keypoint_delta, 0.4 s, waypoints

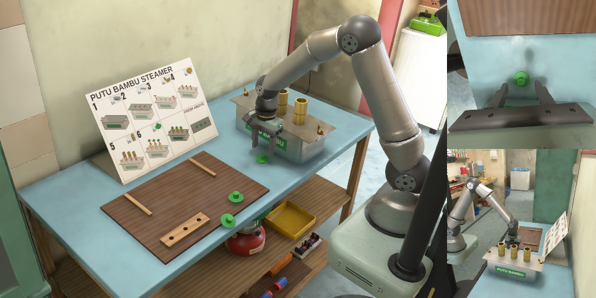R 147 837 1231, 0 100 0, -76 0 65, 57. Camera 896, 1 57 82, 100 -2 0

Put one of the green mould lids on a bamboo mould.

R500502500498500501498500501
